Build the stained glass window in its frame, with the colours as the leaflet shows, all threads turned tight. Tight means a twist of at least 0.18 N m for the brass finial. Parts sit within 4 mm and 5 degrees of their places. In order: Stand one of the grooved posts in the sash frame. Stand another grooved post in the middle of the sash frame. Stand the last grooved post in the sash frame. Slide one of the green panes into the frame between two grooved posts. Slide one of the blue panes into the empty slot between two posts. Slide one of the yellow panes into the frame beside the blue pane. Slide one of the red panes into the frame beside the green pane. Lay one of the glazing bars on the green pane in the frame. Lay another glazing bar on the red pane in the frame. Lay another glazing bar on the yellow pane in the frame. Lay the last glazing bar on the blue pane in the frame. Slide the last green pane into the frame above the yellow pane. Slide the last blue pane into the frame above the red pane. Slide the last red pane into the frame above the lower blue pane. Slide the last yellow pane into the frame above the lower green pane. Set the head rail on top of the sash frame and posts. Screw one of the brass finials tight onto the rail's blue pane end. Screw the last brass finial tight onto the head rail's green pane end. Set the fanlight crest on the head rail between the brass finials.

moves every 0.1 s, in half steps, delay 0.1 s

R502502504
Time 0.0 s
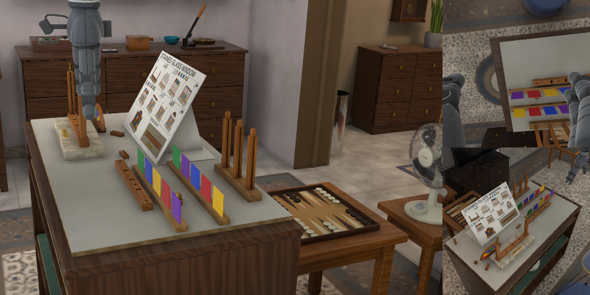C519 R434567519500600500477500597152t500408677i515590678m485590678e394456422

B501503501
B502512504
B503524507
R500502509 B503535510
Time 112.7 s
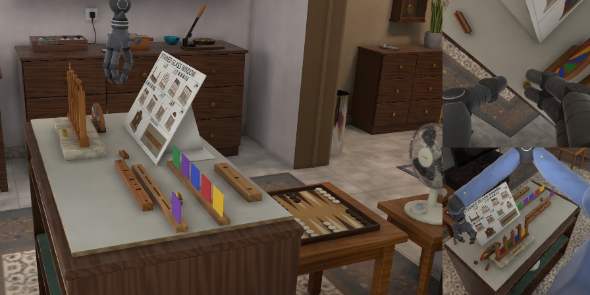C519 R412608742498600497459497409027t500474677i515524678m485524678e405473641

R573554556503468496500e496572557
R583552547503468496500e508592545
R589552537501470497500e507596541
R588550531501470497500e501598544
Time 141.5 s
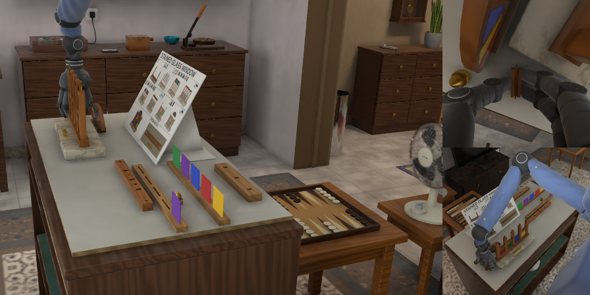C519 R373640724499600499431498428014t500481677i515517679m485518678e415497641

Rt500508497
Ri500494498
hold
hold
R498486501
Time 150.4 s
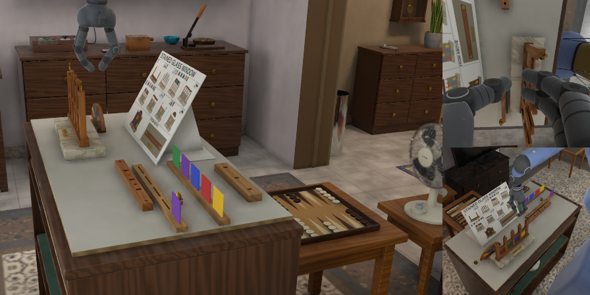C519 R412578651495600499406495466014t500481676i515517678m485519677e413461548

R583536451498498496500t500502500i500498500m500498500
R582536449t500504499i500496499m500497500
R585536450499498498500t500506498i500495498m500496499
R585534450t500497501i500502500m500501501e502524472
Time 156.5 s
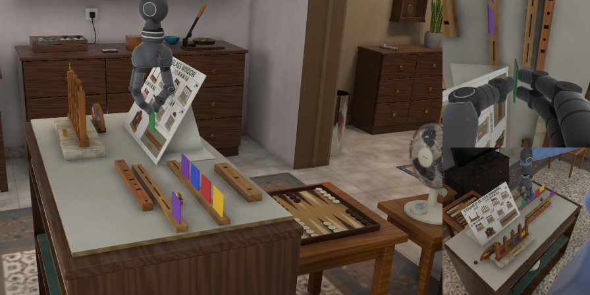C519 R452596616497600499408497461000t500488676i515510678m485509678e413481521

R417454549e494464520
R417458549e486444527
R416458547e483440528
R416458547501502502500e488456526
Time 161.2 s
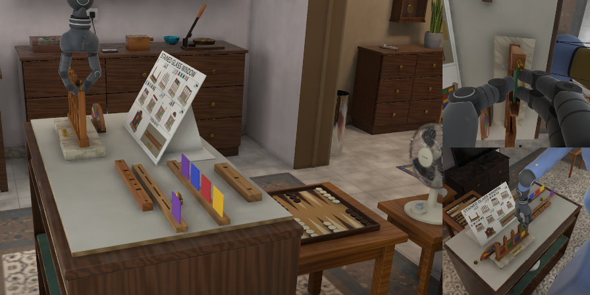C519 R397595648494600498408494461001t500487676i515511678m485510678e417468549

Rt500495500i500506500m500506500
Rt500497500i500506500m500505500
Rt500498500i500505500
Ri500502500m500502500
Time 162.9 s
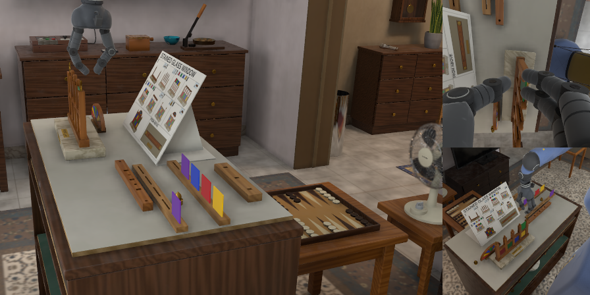C519 R411577637494600499408494461015t500481676i515518678m485518678e409462533

R573538445498500496500
R573540445e498528459
R574540442e498526463
R576540441e499528465
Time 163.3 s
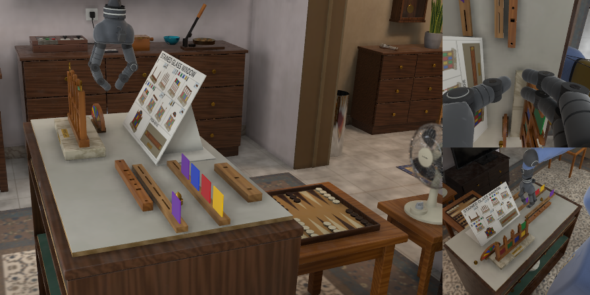C519 R428585625494600498408494461015t500481676i515518678m485518678e408469524

R577540443e499530470
R575540444e500530471
R574540442e501530475
R574540442e501526479
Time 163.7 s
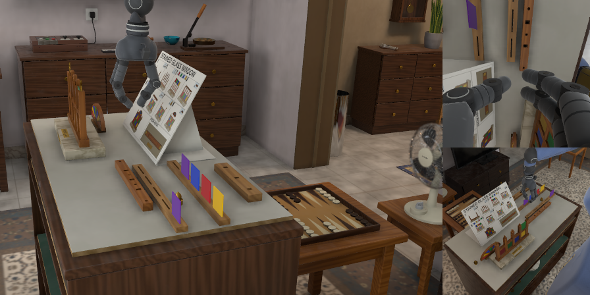C519 R445594612494600498408494461015t500481676i515518678m485518678e408475517

R574542442500500496500e503528483
R575540444e503522488
R575540444
R577540443
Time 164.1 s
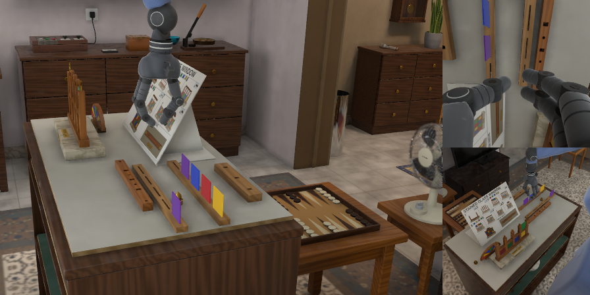C519 R462602599495600499408495461015t500481676i515518678m485518678e409481513

R577540443
R572540443e512536497
R564536449e512546492
R552536460e513540498
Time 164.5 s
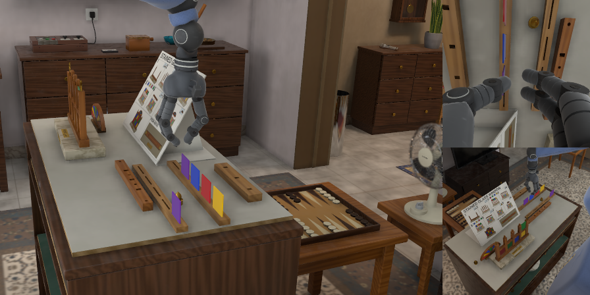C519 R480610586495600499408495461015t500481676i515518678m485518678e411487513

R531534476
R514528493
R503516501
hold
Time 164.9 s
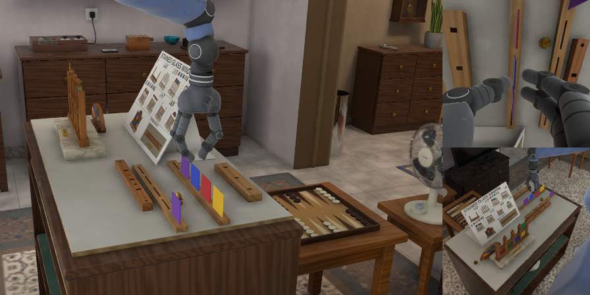C519 R488618580495600499408495461015t500481676i515518678m485518678e413494513

R496500502
hold
R498502501
R498510501
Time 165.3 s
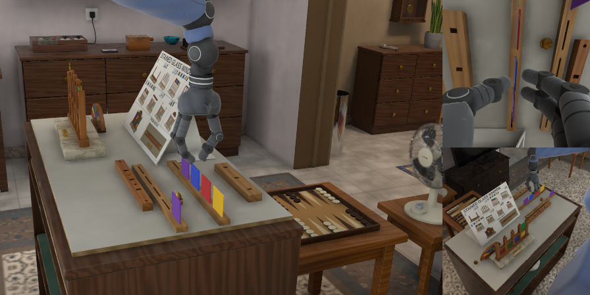C519 R488618580496600498408496461015t500481676i515518678m485518678e413494513

R496518502
R496528502
R497534499e508532498
R497530499e505536493
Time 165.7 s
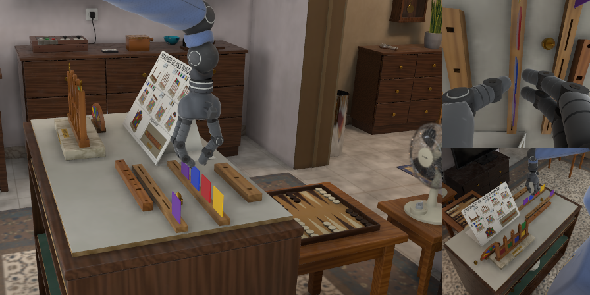C519 R488622580496600498408496461015t500481676i515518678m485518678e414496513

R497522499e504530494
R498510501
hold
hold
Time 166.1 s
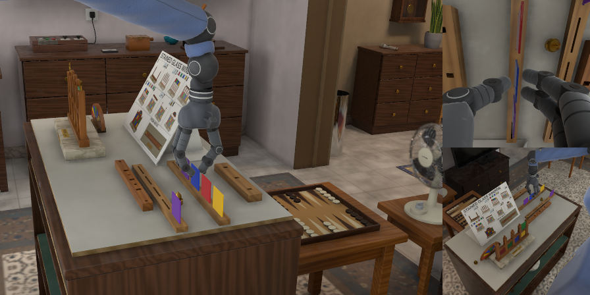C519 R488627580496600498408496461015t500481676i515518678m485518678e415502512

Rt500505500i500496500m500495500
hold
Rt500505500i500496500m500495500
Rt500505500i500496500m500495500
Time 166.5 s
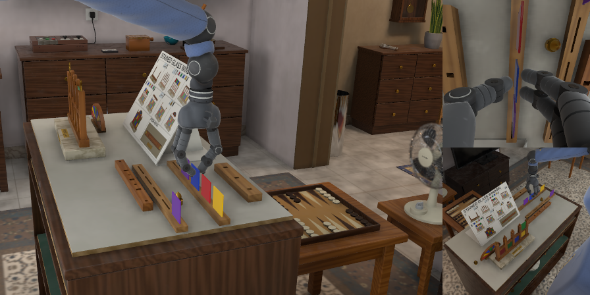C519 R488627580496600498408496461009t500484676i515515678m485515678e415502512

Rt500505500i500496500m500495500
Rt500505500i500496500m500495500
Rt500499500i500496500m500499500
Rt500502499i500499500m500497499
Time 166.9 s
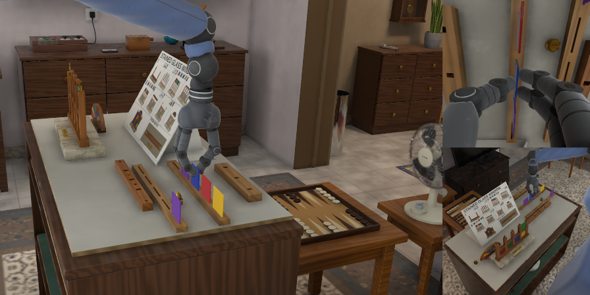C519 R488627580496600498408496461000t500489677i515512678m485511679e415501512

Rt500506497i500497498m500495497
Rt500510496i500496498m500494497
Rt500509496
R496490502i500495498m500494498
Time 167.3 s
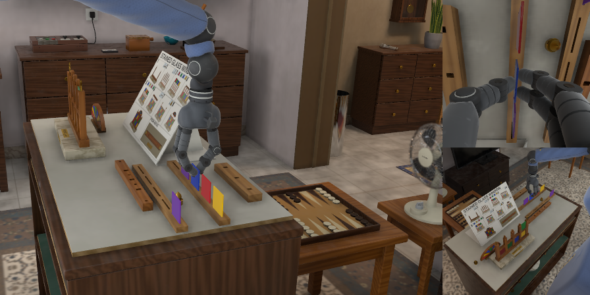C519 R488627580496600498408496461000t500489676i515511678m485510678e415502512

R496476502
R487458506t500507497
R472442516
R453434532
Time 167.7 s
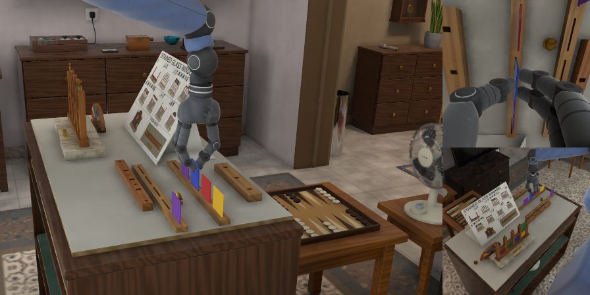C519 R487622581496600499408496461000t500489676i515511678m485510678e414499511

R436436546
R430442558e493468503
R427452566e498468514
R427458575e503474521
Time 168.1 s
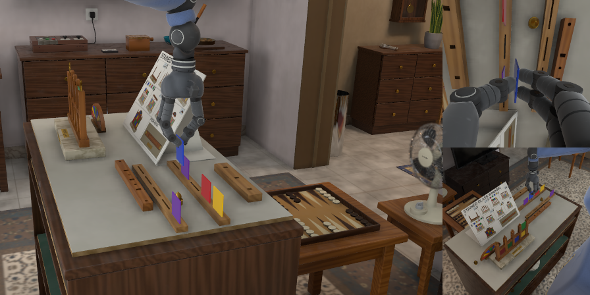C519 R475609589497600499408497461000t500489676i515511678m485510678e411493509

R428464577e509480527
R429464579e507460537
R427466579e504446545
R427464579e504454545
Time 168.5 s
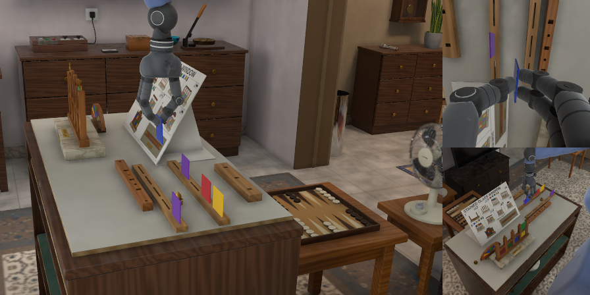C519 R460600606497600498408497461000t500489676i515511678m485510678e411486514

R429466579501502502500e507470541
R429466579e509476542
R429466579e511478546
R427466579e503456556
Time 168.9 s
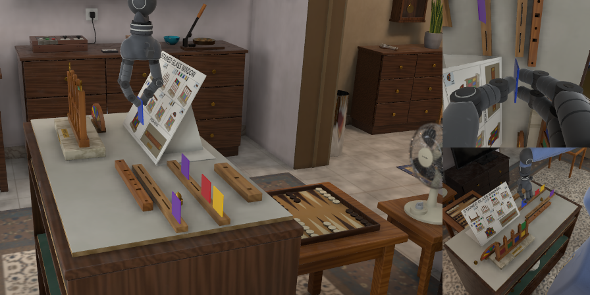C519 R444592622497600498407497462000t500489676i515511678m485510678e413477524

R427466579e495438563
R427464579e496448562
R427466579e502468559
R429466579e502474559
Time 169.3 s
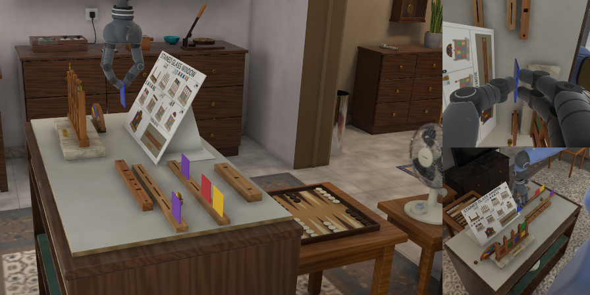C519 R429585639497600498408496462000t500489676i515511678m485510678e413466538

R429466579501502502500e501474562
R429466579e500472564
R429466579e498474565
R427466579e496474566
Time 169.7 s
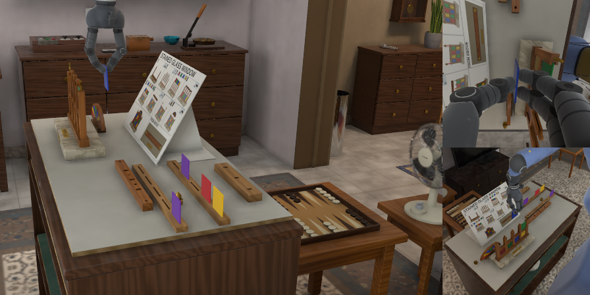C519 R414577656497600498407496463000t500489676i515511678m485510678e413459553

R427466579e493474568
R428466577e491474569
R428466577e489476570
R429466579e487476570
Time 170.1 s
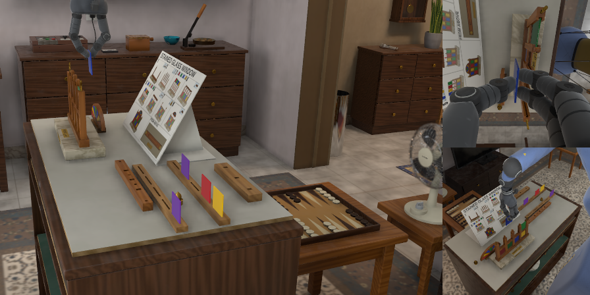C519 R398570673497600498407496463000t500489676i515511678m485510678e411453569

R429466579e484478572
R435482572e488488568
R446512559500502500500e498504561
R464532540e506516546
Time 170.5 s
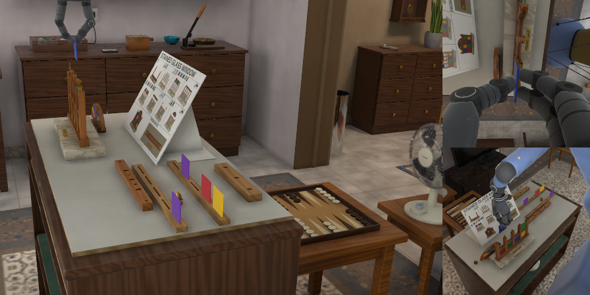C519 R384563690497600498407496463000t500489676i515511678m485510678e408448586

R482536518e511520523
R493526503e510514502
R497514499
hold
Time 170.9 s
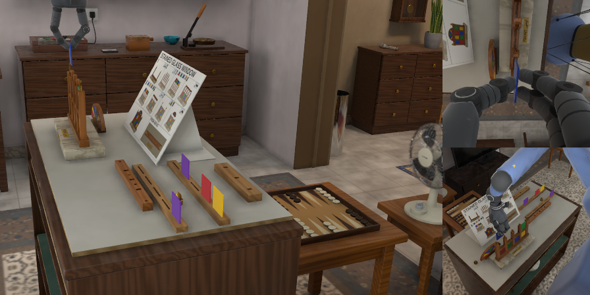C519 R379569695496600498407496464000t500489676i515511678m485510678e409451594

hold
hold
hold
R496502502
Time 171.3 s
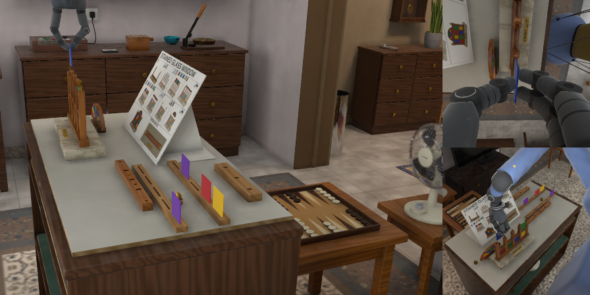C519 R379570695496600498407496464000t500489676i515511678m485510678e409452594

R496502502
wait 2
R498506501501498502500
R498508501500496504500
R498508501498496505500
R499506503
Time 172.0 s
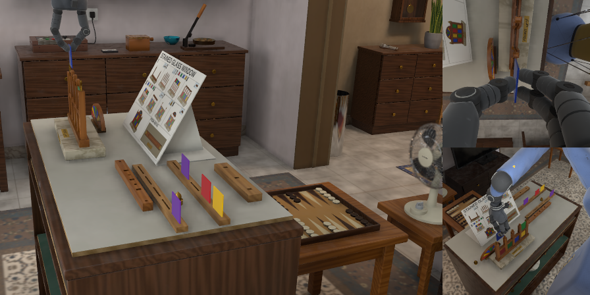C519 R379571695495600498407494462000t500489676i515511678m485510678e410453594

R497508504
R496510502
R496514500
R497518499
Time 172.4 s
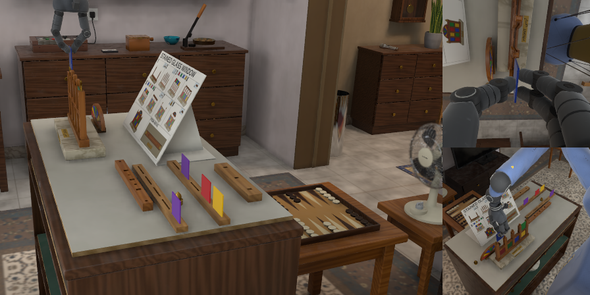C519 R379572695493600497408493462000t500489676i515511678m485510678e411454594

R499520498
R497518499
R497516499
R496518502
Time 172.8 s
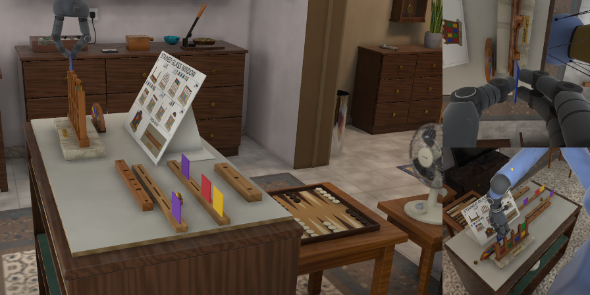C519 R379576694493600498408493462000t500489676i515511678m485510678e412456595

R496522502
R497528504
R497534504e508514507
R497538504e509516509
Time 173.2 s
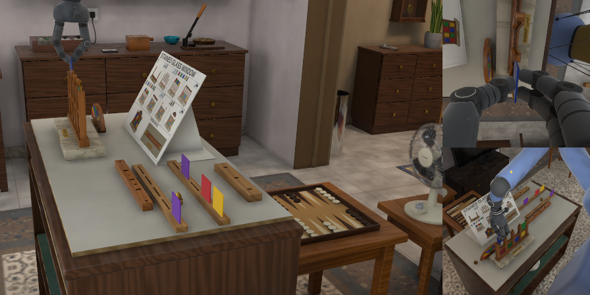C519 R379581695493600498408493462000t500489676i515511678m485510678e414459596

R496544502e512522507
R496546500e512526507
R498538501e511522504
R498528501e508516503
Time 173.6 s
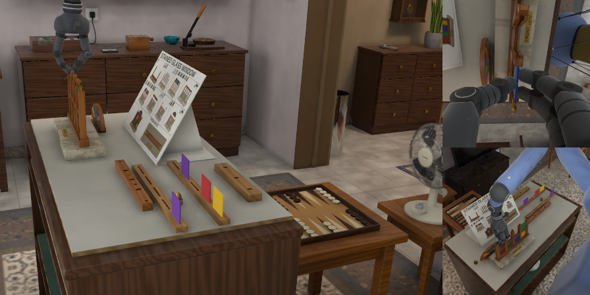C519 R379590695493600497408493462000t500489676i515511678m485510678e416464599

R498520501
R496516502
R496510502
hold
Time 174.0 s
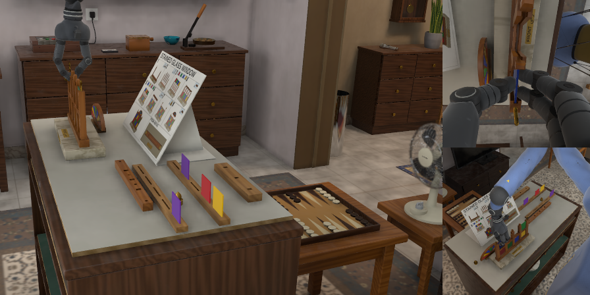C519 R379595695493600498408493462000t500490676i515511678m485510678e418467601

hold
Rt500503499i500497499m500497499
Rt500499500i500499500m500499500
Rt500498500i500502500m500502500
Rt500497500i500503500m500503500
Rt500497500i500504500m500504500
Rt500495500i500505500m500506500
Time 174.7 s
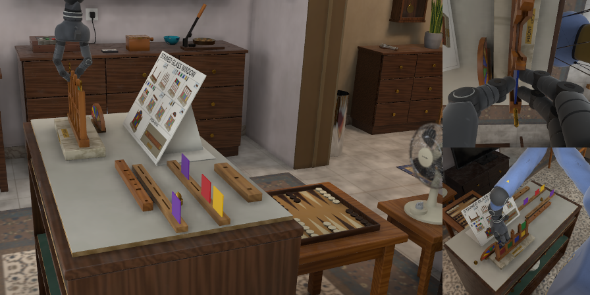C519 R379595695493600498408493462003t500487676i515513678m485512678e418468601

Ri500503500
Rt500497500i500502500m500503500
hold
Rt500499500
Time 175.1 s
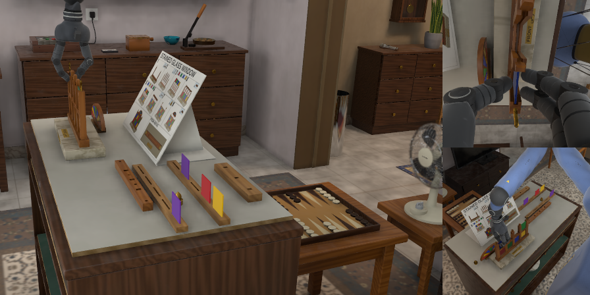C519 R379595695493600498408493462012t500482676i515517678m485517678e418468601

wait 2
R498486501
R497468499
R497444499
R502428495t500499500i500501500e479454470
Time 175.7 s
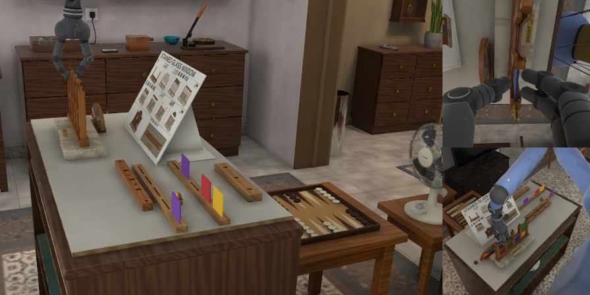C519 R379592695493600498408493462013t500481676i515517678m485518678e417466599

R519424475e479450448
R536434456e485460427
R552466437e497482415
R563500428e505504413
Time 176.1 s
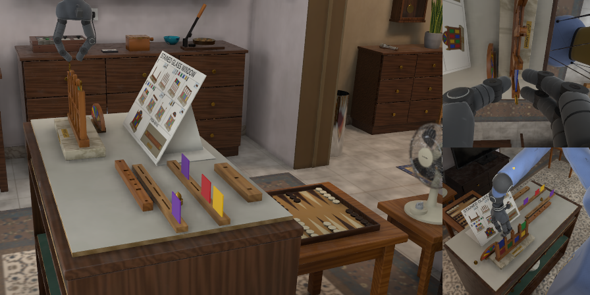C519 R384576689494600498408493462014t500481676i515518678m485518678e413456588

R566520424e508514416
R566526424e507518419
R564526425e507518421
R561528424e503520423
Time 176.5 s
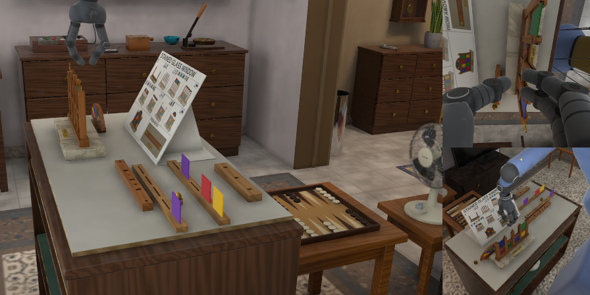C519 R399578673493600498408493462015t500481676i515518678m485518678e415459570

R561526424e501520424
R564526425498500496500e499520425
R566526424e497520428
R566528424e495522429
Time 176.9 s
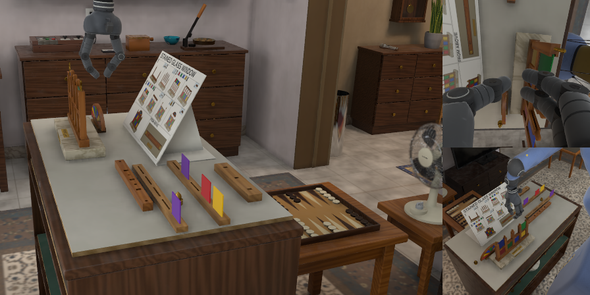C519 R413584656493600498408493462015t500481676i515518678m485518678e415463553

R566526424499500498500e493522430
R564526425e492522433
R562526426e492522437
R564526425e490522443
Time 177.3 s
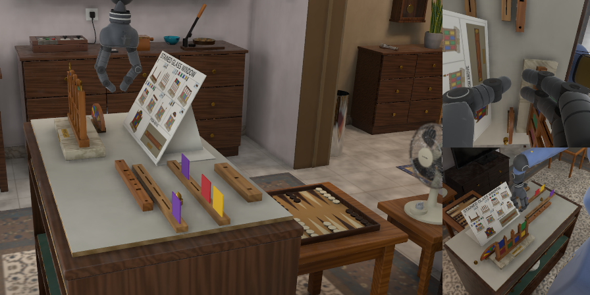C519 R429589638494600498408493461015t500481676i515518678m485518678e414469538

R564526425498500496500e489522445
R564526425e490522447
R564526425e489520450
R564526425e489520454
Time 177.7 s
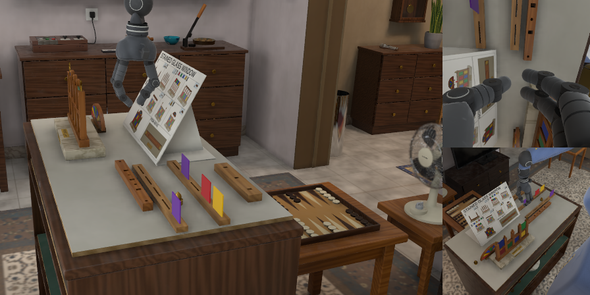C519 R443595622494600498408494461015t500481676i515518678m485518678e412474526

R566526424e491524458
R566524424501500497500e491522462
R563526423
R564524425
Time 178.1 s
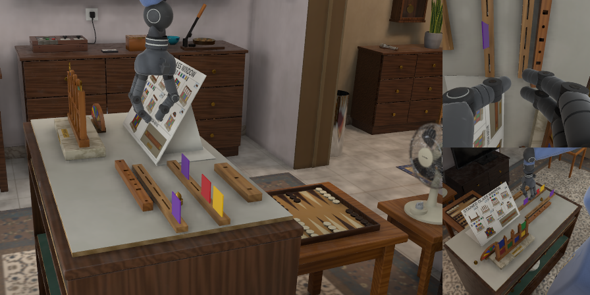C519 R459601604494600499408494461015t500481676i515518678m485518678e410479516

R564526425498500496500
R564526425e497516484
R564524425e500530482
R565522427e503542479
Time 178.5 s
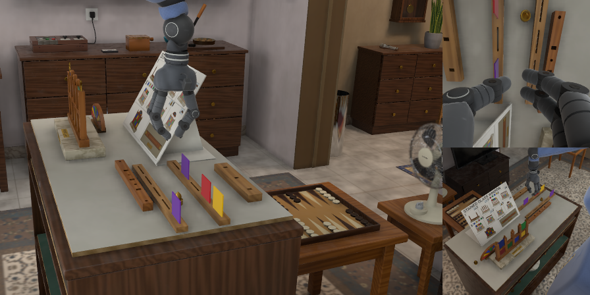C519 R473607587495600499408495461015t500481676i515518678m485518678e408484511

R563526423e506540484
R565526427e506526495
R557526435e508520503
R546524449
